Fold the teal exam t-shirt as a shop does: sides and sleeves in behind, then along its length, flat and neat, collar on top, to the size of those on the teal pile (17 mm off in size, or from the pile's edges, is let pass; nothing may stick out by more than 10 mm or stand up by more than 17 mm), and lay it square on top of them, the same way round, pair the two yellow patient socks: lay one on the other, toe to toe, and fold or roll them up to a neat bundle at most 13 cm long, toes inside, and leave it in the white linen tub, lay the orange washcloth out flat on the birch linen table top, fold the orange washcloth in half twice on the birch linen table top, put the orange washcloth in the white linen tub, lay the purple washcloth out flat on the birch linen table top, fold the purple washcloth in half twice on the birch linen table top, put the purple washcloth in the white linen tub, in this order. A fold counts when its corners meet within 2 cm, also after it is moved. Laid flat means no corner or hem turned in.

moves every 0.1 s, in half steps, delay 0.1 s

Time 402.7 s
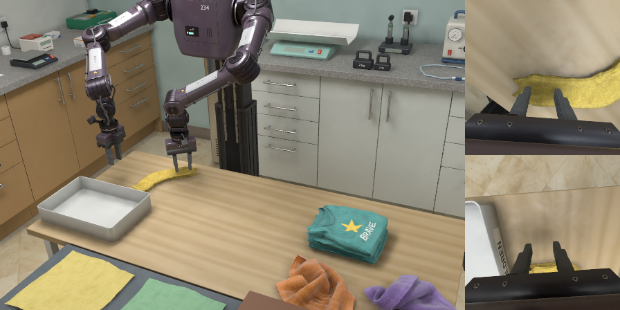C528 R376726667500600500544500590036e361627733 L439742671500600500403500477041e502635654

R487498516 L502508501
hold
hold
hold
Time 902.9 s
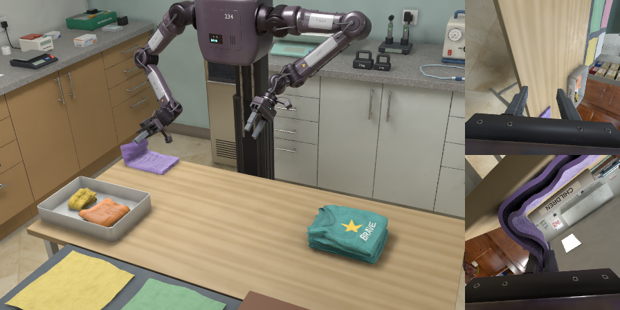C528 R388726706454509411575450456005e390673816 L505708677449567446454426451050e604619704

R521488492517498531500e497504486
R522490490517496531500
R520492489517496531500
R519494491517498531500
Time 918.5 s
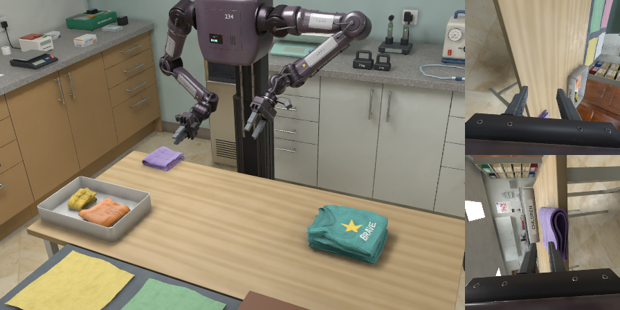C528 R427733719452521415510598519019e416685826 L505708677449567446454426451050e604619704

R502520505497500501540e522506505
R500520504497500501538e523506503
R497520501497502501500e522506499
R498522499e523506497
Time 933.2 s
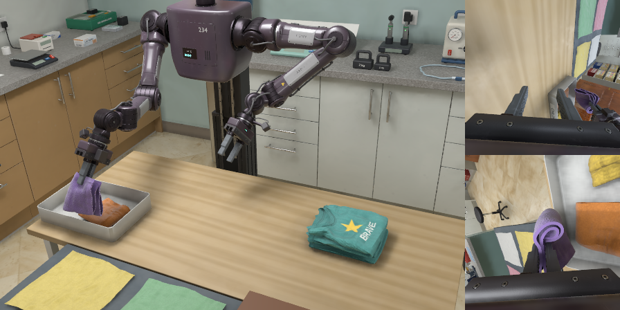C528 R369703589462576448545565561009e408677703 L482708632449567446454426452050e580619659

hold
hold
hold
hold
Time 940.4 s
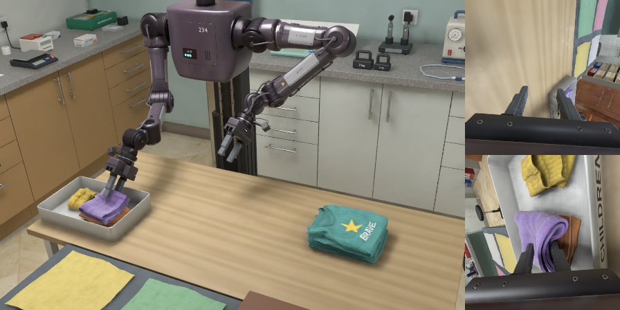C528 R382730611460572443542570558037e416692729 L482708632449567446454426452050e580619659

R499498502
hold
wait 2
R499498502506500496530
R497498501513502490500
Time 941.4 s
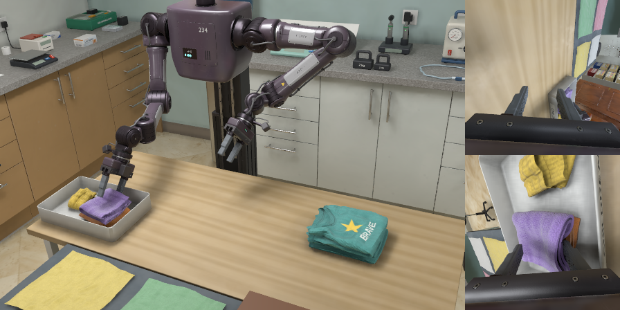C528 R382730610466582454548557567070e415690723 L482708632449567446454426452050e580619659

R499496502
hold
R500500504501500498500
hold
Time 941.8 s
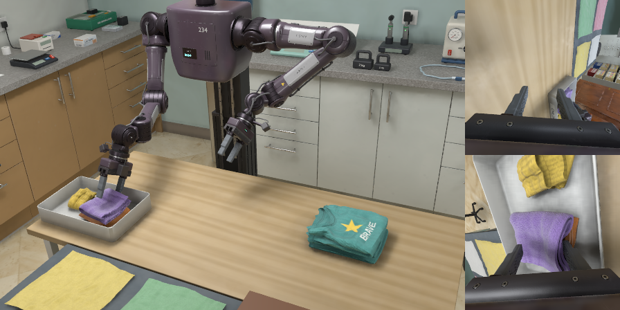C528 R381730610470586458550552570070e412689720 L481708632449567446454426452050e580619659

R499498502
hold
R498498504501500498520
R500498504506500496500
R502500505509500493500
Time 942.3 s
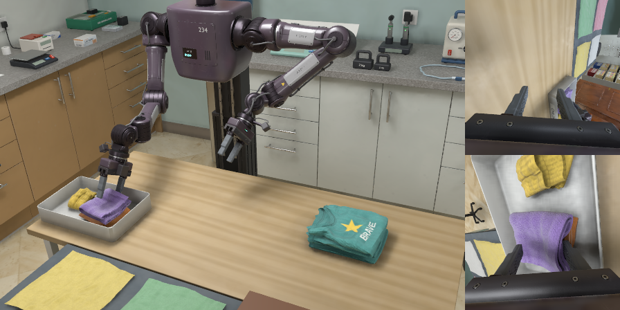C528 R381730610471586459550551570070e412688719 L482708632449567446454426452050e580619659

R501500507510500491500
R502502510512500492500
R503500508513500490500
R503500508513500490500
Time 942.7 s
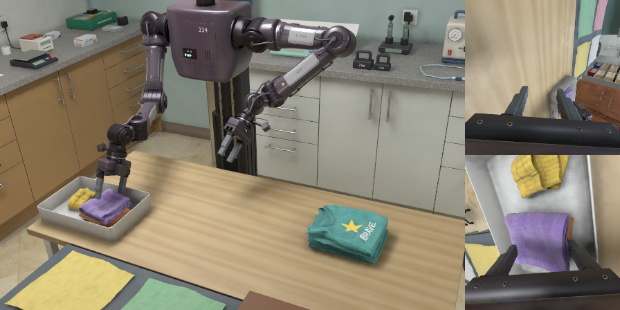C528 R382730611475591466553542574090e411687716 L482708632449567446454426452050e580619659

R503500508512498492500
R502498505509498493500
hold
hold
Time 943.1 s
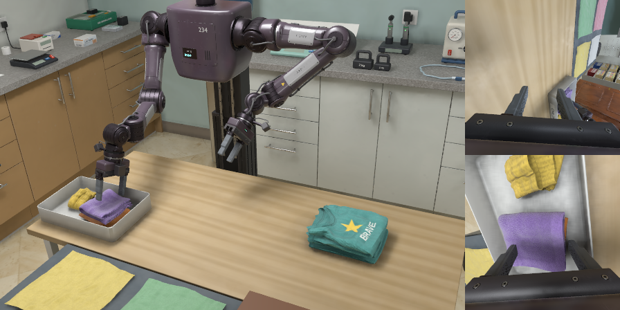C528 R383731612482595474555532578090e410685712 L482708632449567446454426452050e580619659

hold
R498496504
R498480505497502501500
R499462506
R503452508495500502500
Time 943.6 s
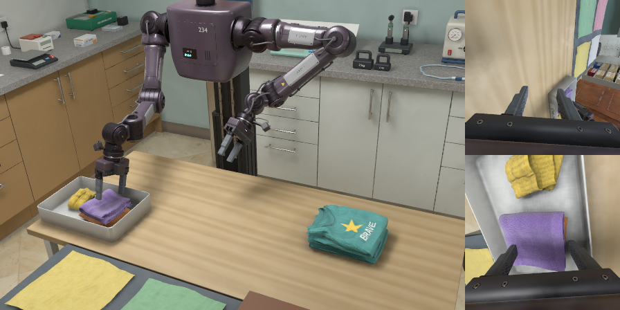C528 R382729612481595474555532577090e410685713 L482708632449567446454426452050e580619659

R504450511491500507500
R510452517484500511500
R518454523478500515500
R528460530478500516500
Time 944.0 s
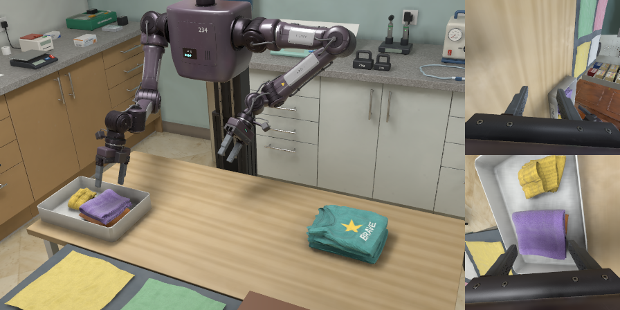C528 R384718614477592467553540574090e405687717 L482708632449567446454426452050e580619659

R535466535478500516500
R535474535481500514500
R532484531484500511500
R518492519
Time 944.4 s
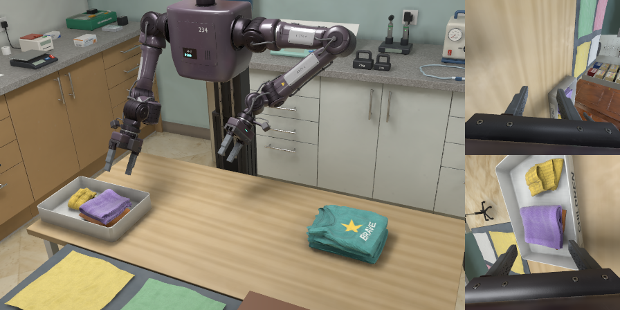C528 R391711621466581453547558566090e395689728 L482708632449567446454426452050e580619659

hold
hold
hold
hold
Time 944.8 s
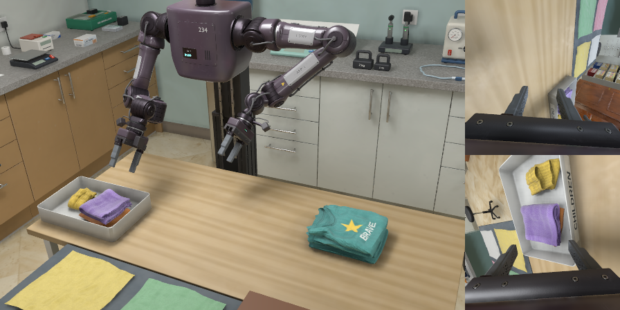C528 R394710623464579450546562564090e392688730 L482708632449567446454426452050e580619659

hold
Re490496502
Re480494506
Re481494509
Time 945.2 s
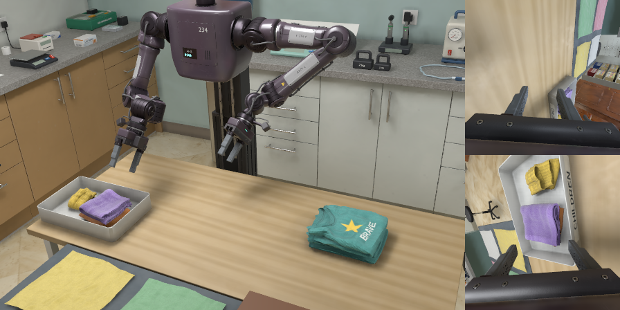C528 R394710623464579450546561564090e391687730 L482708632449567446454426452050e580619659

hold
Re483496508
R500498504500500500520
R495492515497498501500e485498520
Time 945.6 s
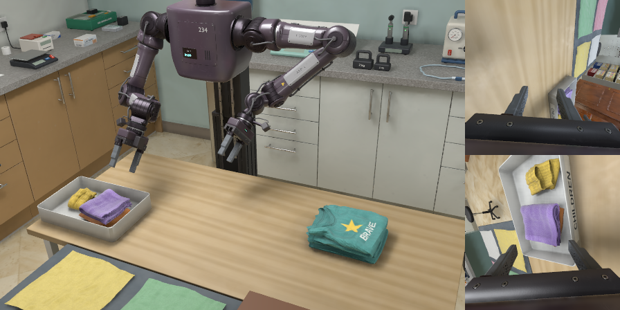C528 R394710623464579450546561564090e386686732 L482709632449567446454426452050e580619659

R492488527497494501500e487502536
R487486540497492503500e490506548
R485484548495490502500e493506556
R483482554495490502500
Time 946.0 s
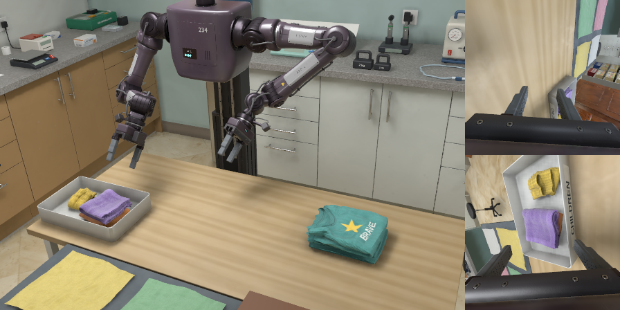C528 R392708629465577447542564565110e383686739 L481708632449567446454426452050e580619659

R480482557495490502500
R478484560494488504500
R477486562494488504500
R479488563494488504500
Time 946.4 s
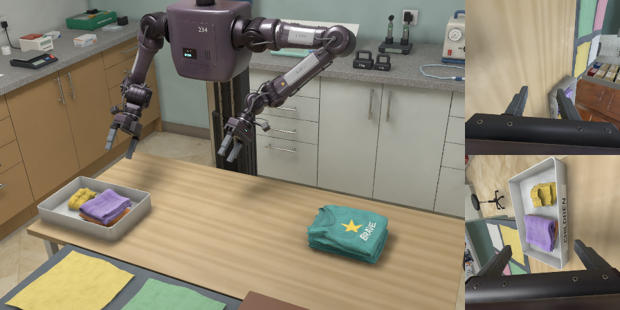C528 R387704642469574440535567565110e384688756 L482708632449567446454426452050e580619659

R480490561492486503500
R479490558489486504500
R476492559491488505500e640504563
R475492557492488503500e644498535
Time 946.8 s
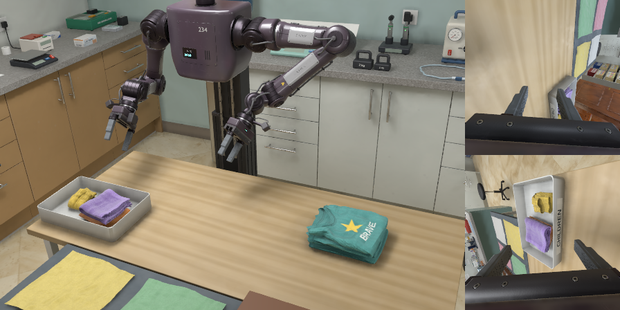C528 R383702655473569433526572564110e403690776 L482708632449567446454426452050e580619659

R475496552492490503500e622494512
R480498546494490504500e581492500
R485498539495492502500e544494500
R491500526e517496501
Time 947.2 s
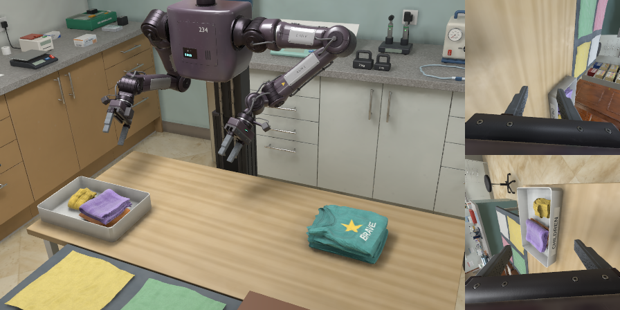C528 R379700665477565427519576562110e429689780 L482708632449567446454426452050e580619659

R495500511500498500500e503500499
R499498502
hold
hold
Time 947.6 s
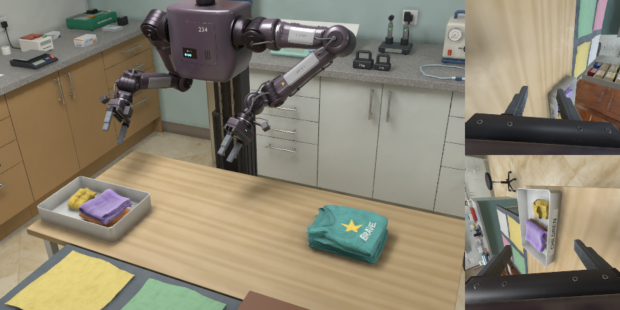C528 R378701667478564427518576562110e431688781 L481708632449567446454426452050e580619659

hold
hold
hold
hold
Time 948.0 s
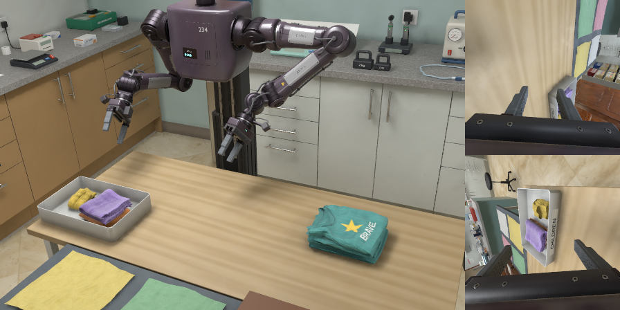C528 R378701667478564427518576562110e431688781 L482708632449567446454426452050e580619659

hold
hold
L499498502
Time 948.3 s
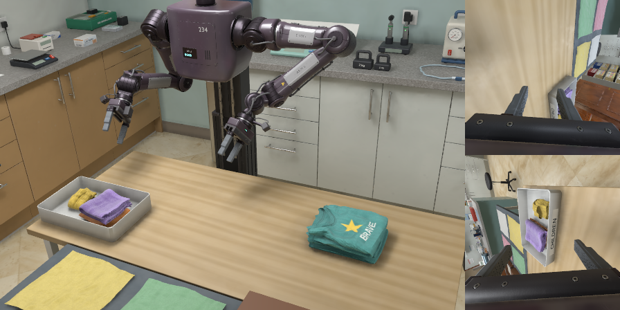C528 R378701667478564427518576562110e431688781 L482708632449567446454426452050e580619659

hold
hold
hold
hold
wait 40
done
